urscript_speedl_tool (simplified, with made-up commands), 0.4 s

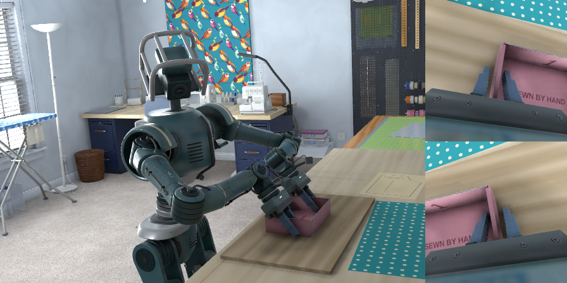R 206 607 1478, 54 79 -30, -48 0 -88, 28. L 300 603 1662, 57 76 -32, -48 -2 -88, 25. Base. Camera 639, -2 21 98, 100 8 0

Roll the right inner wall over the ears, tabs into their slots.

right: speedl(in_tool([0.031, -0.002, -0.077, 0.06, -0.15, 0.02]), a=5)
right: rq_move(186)
left: speedl(in_tool([0.021, 0.003, -0.065, -0.04, -0.15, -0.03]), a=5)
left: rq_move(186)
set_base([0.000, 0.000, 0.000])
